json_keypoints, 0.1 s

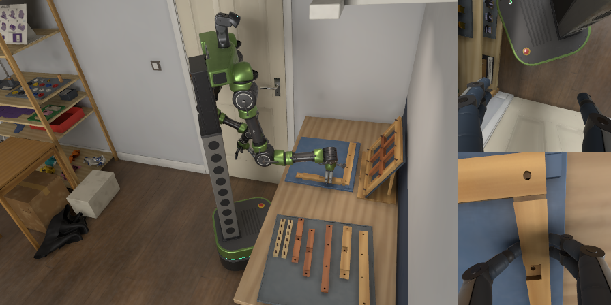R 500 -293 815, -2 -2 -100, -50 -86 3, 34, tips 0 -26 145, 12 26 146, -12 26 146. L 90 216 684, 7 -3 -100, -92 39 -7, 126, tips 0 75 145, 12 -74 147, -12 -74 147. Base. Camera -122 -1704 2205, 4 80 -60, 98 -15 -13
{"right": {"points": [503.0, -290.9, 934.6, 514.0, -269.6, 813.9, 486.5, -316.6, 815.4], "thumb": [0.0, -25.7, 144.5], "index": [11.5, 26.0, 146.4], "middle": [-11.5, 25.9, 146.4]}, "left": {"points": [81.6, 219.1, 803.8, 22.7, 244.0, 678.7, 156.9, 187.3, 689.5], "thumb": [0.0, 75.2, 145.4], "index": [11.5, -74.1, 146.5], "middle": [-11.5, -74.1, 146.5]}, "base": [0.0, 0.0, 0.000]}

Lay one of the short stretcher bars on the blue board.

{"right": {"points": [508.0, -293.7, 934.1, 515.4, -278.9, 813.6, 495.4, -313.1, 814.7], "thumb": [0.0, -10.5, 139.5], "index": [11.5, 13.0, 143.2], "middle": [-11.5, 13.0, 142.6]}, "left": {"points": [81.6, 219.0, 803.9, 22.7, 243.9, 678.8, 156.9, 187.2, 689.6]}, "base": [0.2, -0.1, 0.000]}
